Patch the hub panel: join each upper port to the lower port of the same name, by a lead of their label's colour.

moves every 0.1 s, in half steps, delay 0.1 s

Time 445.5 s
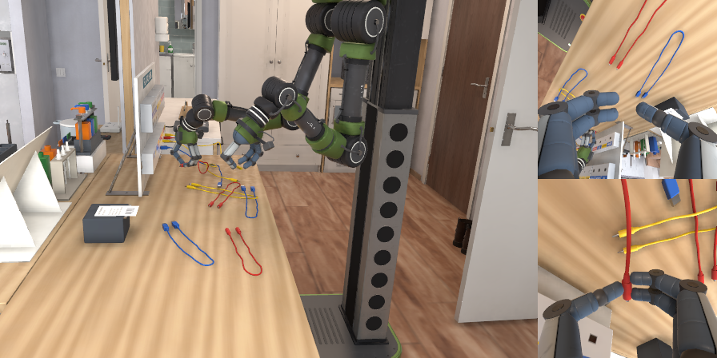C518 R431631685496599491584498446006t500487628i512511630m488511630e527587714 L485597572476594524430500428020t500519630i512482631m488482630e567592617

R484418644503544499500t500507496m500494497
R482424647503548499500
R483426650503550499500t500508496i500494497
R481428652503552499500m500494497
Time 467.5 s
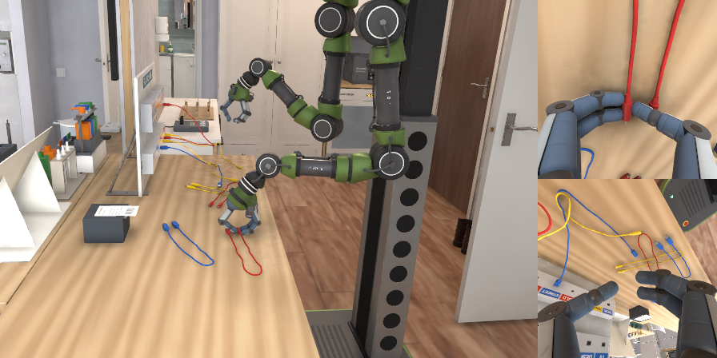C518 R472597722481594471584500445021t500480630i512518631m488519631e561592696 L486655590494599508404497472008t500513629i512488630m488488631e592591585

Lt500499500i500501500m500501499
Lt500497498i500501499m500502498
Lt500494497i500502499m500504498
L503500499i500502499
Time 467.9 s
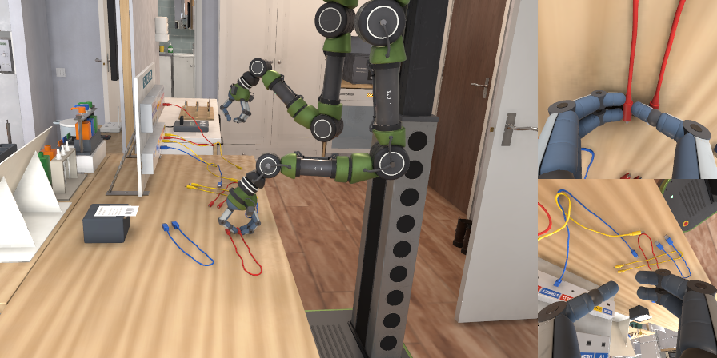C518 R472597722481594471584500445021t500480630i512518631m488519631e561592696 L487656590494599508404497472006t500512628i512489630m488488630e592591585

L503492499
L503482499m500504498
L503472499
L503466499i500504498
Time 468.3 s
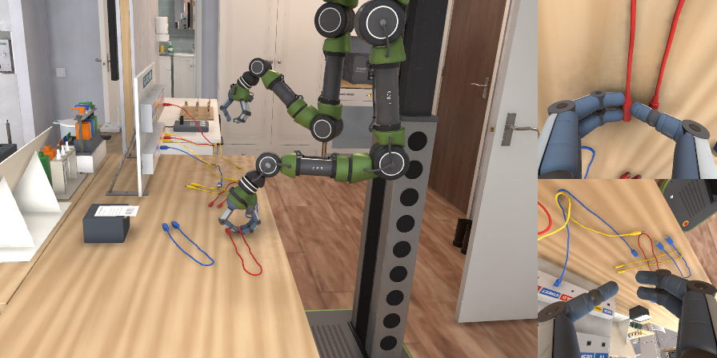C518 R471597722481594471584500445021t500480630i512518631m488519631e561592696 L487654590495599509404497472006t500512628i512489630m488489630e592591585

L503462499
L502462501
L502466501
L502474501
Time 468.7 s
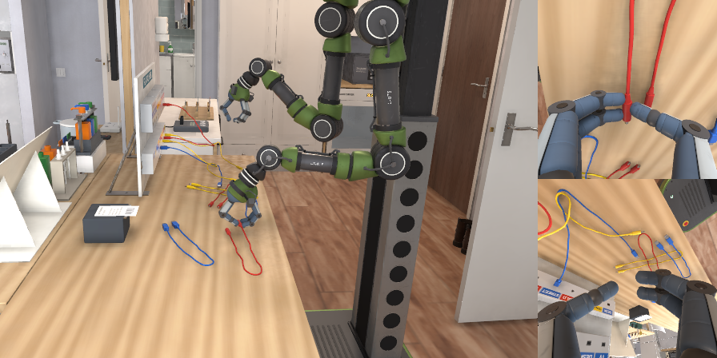C518 R472597722481594471584500445021t500480630i512518631m488519631e561592696 L487649590494599509404497472006t500512628i512489630m488489630e593591585

L501480498
L501486498
hold
hold
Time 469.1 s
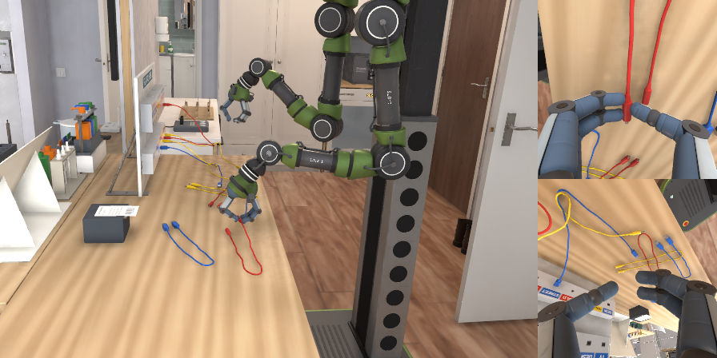C518 R472597722481594471584500445021t500480630i512518631m488519631e561592696 L487646590495599509404497472006t500512628i512489630m488489630e593591585

hold
hold
L492476497500498500500t500494497i500506497m500506497
L480450494502494501500t500493496i500507496m500507496
L462424489504484501500t500492496
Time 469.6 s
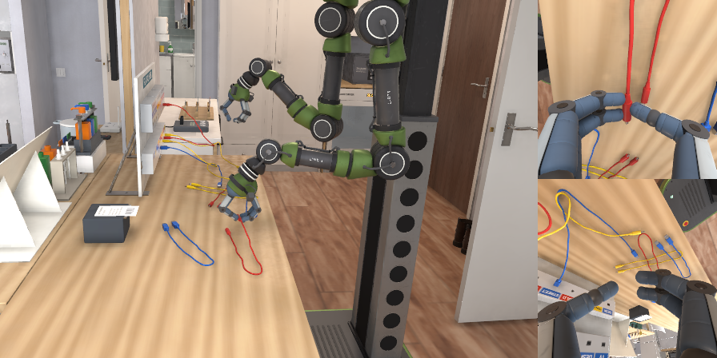C518 R472597722481594471584500445021t500480630i512518631m488519631e561592696 L486644590495599509404497471005t500511628i512489630m488489630e593591585

L444408484507472500500
L420402480511458502500m500507497
L402402477514448505500
L388410477515444506500
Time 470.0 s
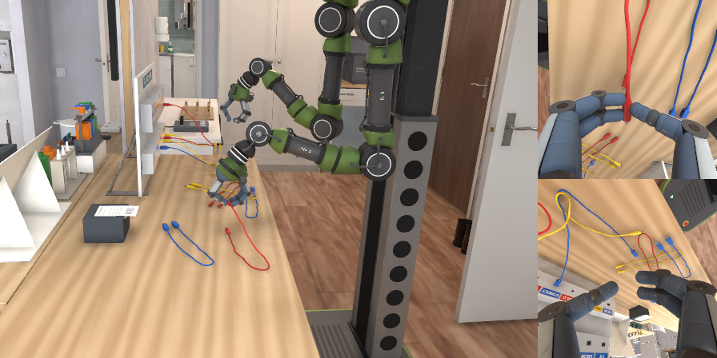C518 R472597722481594471584500445021t500480630i512518631m488519631e561592696 L476630587492599512410498456005t500511628i512489630m488489630e583592586

L380420477514444507500
L386432479511452505500
L400444481508464506500
L421456485505476503500
